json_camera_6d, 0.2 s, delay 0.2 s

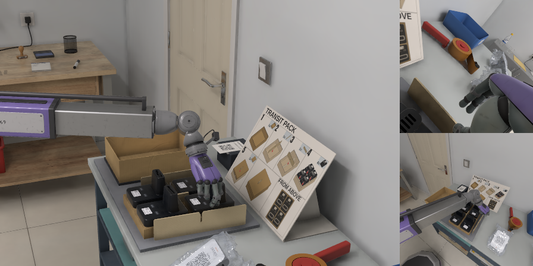R 32 193 1641, -2 92 40, 50 35 -79, 26, tips 15 28 122, 24 69 123, 6 68 123, -9 31 78, -18 32 70. Base. Camera 945, 2 -92 -40
{"arm": {"position": [0.032, 0.193, 1.641], "rotation": [0.864, -0.187, 0.467, 0.502, 0.353, -0.789], "gripper": 0.026, "thumb": [0.015, 0.028, 0.122], "index": [0.024, 0.069, 0.123], "middle": [0.006, 0.068, 0.123], "ring": [-0.009, 0.031, 0.078], "little": [-0.018, 0.032, 0.070]}, "base": [0.000, 0.000, 0.000]}

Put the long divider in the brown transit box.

{"arm": {"position": [0.032, 0.226, 1.653], "rotation": [0.865, -0.187, 0.467, 0.502, 0.353, -0.789], "gripper": 0.024, "thumb": [0.015, 0.028, 0.122], "index": [0.023, 0.067, 0.122], "middle": [0.006, 0.068, 0.123], "ring": [-0.009, 0.031, 0.077], "little": [-0.018, 0.032, 0.070]}, "base": [0.000, 0.000, 0.000]}
